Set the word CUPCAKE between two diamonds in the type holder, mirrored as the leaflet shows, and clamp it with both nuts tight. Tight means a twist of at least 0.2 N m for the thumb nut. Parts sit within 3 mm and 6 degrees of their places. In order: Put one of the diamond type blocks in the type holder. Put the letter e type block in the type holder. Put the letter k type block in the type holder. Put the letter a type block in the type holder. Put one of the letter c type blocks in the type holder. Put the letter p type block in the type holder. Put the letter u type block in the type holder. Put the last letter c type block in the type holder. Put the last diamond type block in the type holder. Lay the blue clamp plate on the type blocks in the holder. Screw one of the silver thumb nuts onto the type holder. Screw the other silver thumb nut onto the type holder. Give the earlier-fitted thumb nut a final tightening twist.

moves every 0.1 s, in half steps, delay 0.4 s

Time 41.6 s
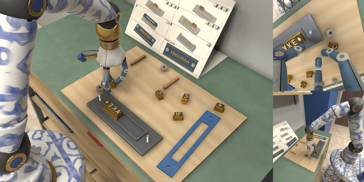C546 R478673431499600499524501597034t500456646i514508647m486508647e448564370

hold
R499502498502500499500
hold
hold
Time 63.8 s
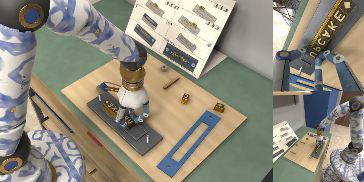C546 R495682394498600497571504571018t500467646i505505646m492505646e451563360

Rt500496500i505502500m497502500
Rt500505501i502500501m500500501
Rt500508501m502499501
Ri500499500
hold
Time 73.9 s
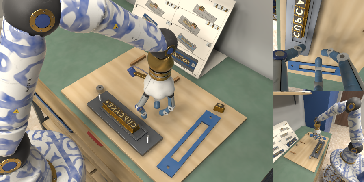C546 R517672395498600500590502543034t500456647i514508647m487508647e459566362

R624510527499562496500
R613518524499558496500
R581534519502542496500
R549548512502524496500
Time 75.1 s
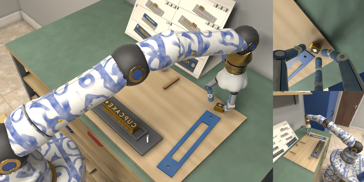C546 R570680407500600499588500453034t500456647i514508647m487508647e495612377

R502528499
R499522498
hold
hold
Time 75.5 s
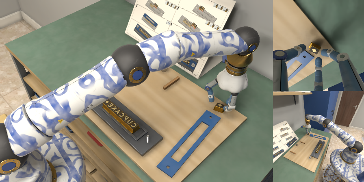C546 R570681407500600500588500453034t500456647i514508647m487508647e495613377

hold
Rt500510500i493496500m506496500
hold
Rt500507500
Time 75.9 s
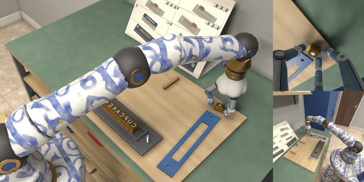C546 R570685407500600500588500453034t500456647i514508647m487508647e495614377

hold
Rt500503499i498498499m503498499
Rt500504499m503498498
Rt500505498i498497498m504497497
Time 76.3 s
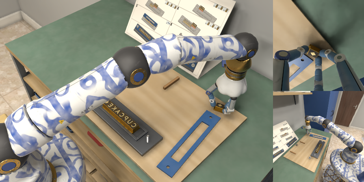C546 R570685407500600500588500453021t500465647i508505647m491505647e495614377

Rt500506499i497496498
Rt500507498m504496497
Ri497496498
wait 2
R500470500
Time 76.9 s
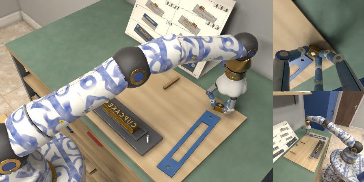C546 R570685407500600500588500453018t500466647i507504647m493504646e495614377

R498440501
R489432496500494500500
R475442492500486500500
R443460482500470500500
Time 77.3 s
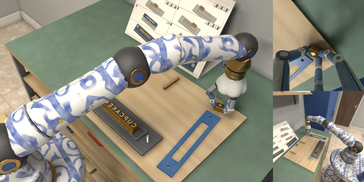C546 R570685407500600500588500453017t500466646i507504647m493504646e495614377

R412474472500454500500
R387484464500444500500
R379492460498438501500
R376496460498434501500
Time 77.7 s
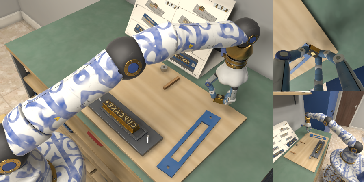C546 R567673406500600500591500459017t500466646i507504647m493504646e492606376

R378498458498434501500
R378498458498436501500
R379498460500436503500
R383500462500438503500
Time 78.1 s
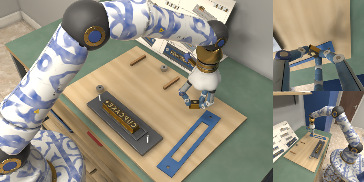C546 R544670398501600500600499500017t500466646i507504647m493504646e476580370

R391506463497442503500
R422518474497458503500
R454528486500476503500
R477538498500490503500
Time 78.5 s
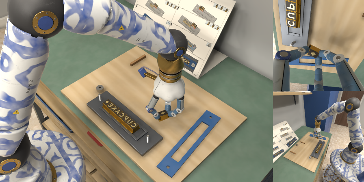C546 R518671390501600501589498545017t500466646i507504647m493504646e458565360

R487542506
R494528508
R498510504
hold
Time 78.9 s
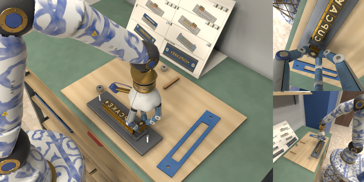C546 R504675385501600500574499567017t500466646i507504647m493504646e448560355

hold
hold
hold
R498500501503500503500
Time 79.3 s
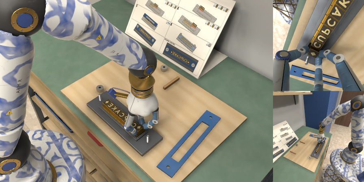C546 R502680386500600500574500568017t500466646i507504647m493504646e451562357

R497502503504500505500
R497506503
R498508501501502502500
R500508500
R500508497
hold
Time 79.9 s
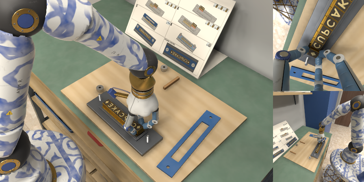C546 R502681387499600501574500568017t500466646i507504647m493504646e452562357

hold
hold
Rt500491500i506503500m492504500
Rt500485500i507504500m493504500
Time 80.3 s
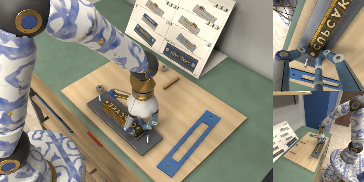C546 R502682387498600502574500567017t500466646i507504647m494504646e453562357

Rt500481499i507504500m493504500
R500500500t500495500m495503500
Rt500504500i501501500m498501500
Rt500507501m500500501
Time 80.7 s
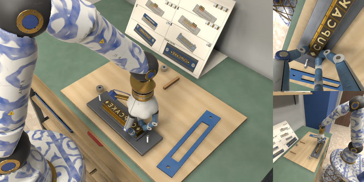C546 R502682386498600502574500567020t500464646i508504646m493505646e453563357

Rm501499501
Rt500502500
hold
hold
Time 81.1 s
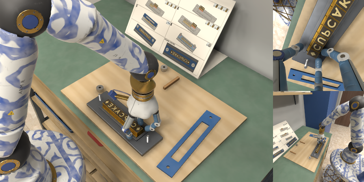C546 R502683386498600502574500567038t500452646i514508646m486509646e453563357

R500472500t500511495i511507489m488507489
R503446500t500511489i518510491m482511491
R512448495500498500500t500503494i518510497m482511497
R532468489498496501500t500494501i514508504m487508504
R573484476496492501500i507504504m493504504
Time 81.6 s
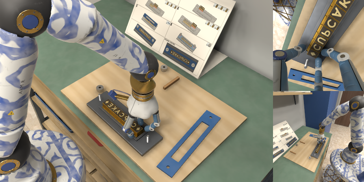C546 R502683386498600502574500567034t500457646i514508646m486508646e453563357

R607492463496490501500
R626508455496488501500
R622528453494488499500
R588556466496490498500
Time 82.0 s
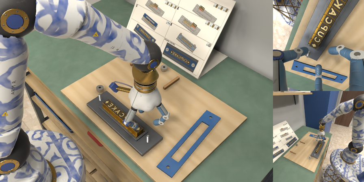C546 R505673385498600502573500568058t500463640i532519641m468519641e450561355

R552572481
R522552492
R506520498
hold
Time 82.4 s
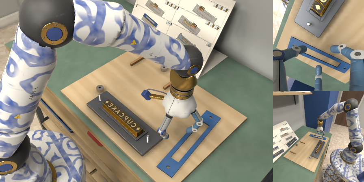C546 R528674377496600498568504574064t500460642i535520642m465520643e466569356

hold
R500508500500498500500
R500516497
R500522497
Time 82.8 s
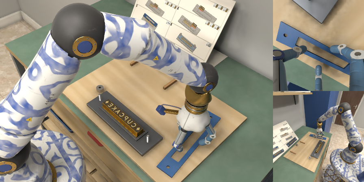C546 R535684374497600497566504575064t500460642i535520642m465520643e474575357

R499522498
R500514500
hold
hold
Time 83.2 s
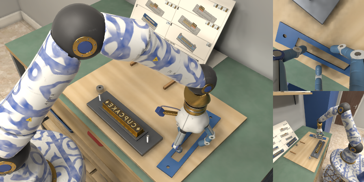C546 R535686374497600497565504576064t500460642i535520642m465520643e475575357

R498506501t500504496i496498494m504498494
R497510500t500506493
Ri496498494m504497494
R500504500i500500501m499500502e503502495
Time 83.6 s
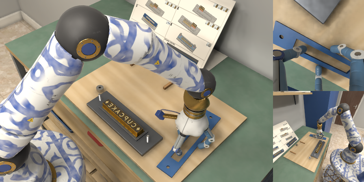C546 R535689374497600497565504576064t500460642i535520642m466520642e476576358

R500502500i500500502e503502495
Rt500501499e500500497
Rt500502498
Rt500503498
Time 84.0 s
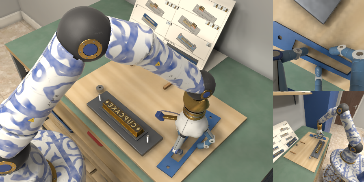C546 R535690374497600497565504576056t500466636i532518637m468519637e477576358

Rt500503501i494497498m507497498
Rt500501503
Rt500500502i494497498
R499500498
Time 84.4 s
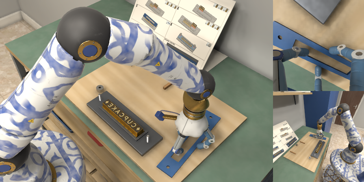C546 R535690374498600497565504576055t500467634i532518638m467518638e477576357

R499498498
R499496498
Ri494498498m507498498
R500496500t500501500i493498498m508497498
R500494500t500502499i492497497m509497497
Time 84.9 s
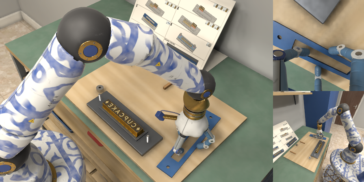C546 R535690374497600497565504576053t500469636i531517638m468517638e477576357

R500494500t500502499i491497497m510497497
R500494500t500502499i489497497m510497497
R500494500t500502499i488497496m511496496
R500492500t500502500i487496496m512496496
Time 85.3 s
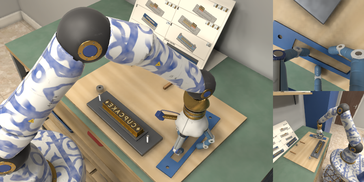C546 R535689374497600497565504576052t500469636i532516638m468516638e477576357

R500488500t500502499i487496495m513496495
R500482500t500502499i486496495m514497495
R500470500t500502499i485496494m515496494
R500466500t500502500i484496494m516496494
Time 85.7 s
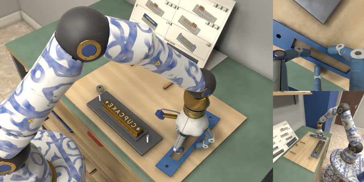C546 R535688374497600497565504576049t500472634i531514638m468514638e476576357

R500478500t500502500m517496494
Rt500493501i496502494m504502494
Rt500493500i495502493m505502493
Rt500495499i494502493m505502493
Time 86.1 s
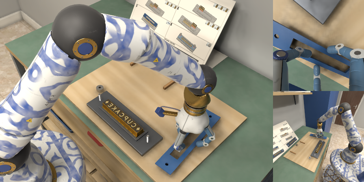C546 R535685374497600497565504576047t500474633i531513638m468513638e474574356

Ri493502495m507502495
Ri492501496m508501496
Rt500510502i491501496
Rt500506509m509500497
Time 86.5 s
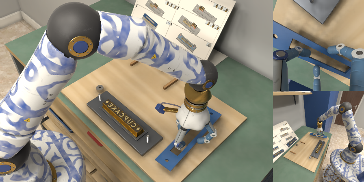C546 R535682374497600497565504575051t500470634i532514634m468513634e473573356

Rt500512504i491499497
Rt500520493
Rt500522491
Rt500520489
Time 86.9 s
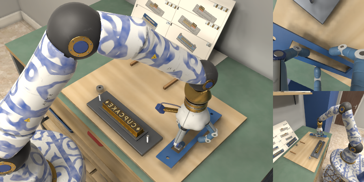C546 R535682374497600497565504575051t500471633i532516632m467516632e473573356

Rt500519487
Rt500518486
Rt500516484
Rt500514483
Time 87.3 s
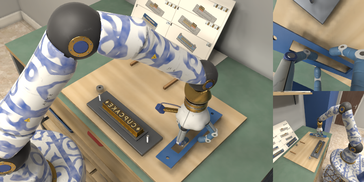C546 R535682374497600497565504575037t500493632i532517632m467516632e473574356

hold
hold
R500486500
R500476500500498500500
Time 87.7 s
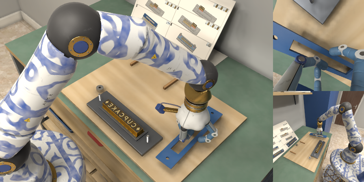C546 R535682374497600497565504575044t500517615i532517632m467516632e473574356

R495474504500494500500
R488480507500488500500
R476484518503474500500
R462490526503458500500
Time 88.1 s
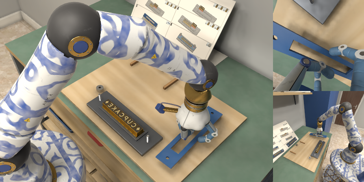C546 R535681374497600497565504575049t500525603i532517632m467516632e473573356

R453494531504448502500
R448498535504446502500
R448498535504444502500
R447498536504444502500
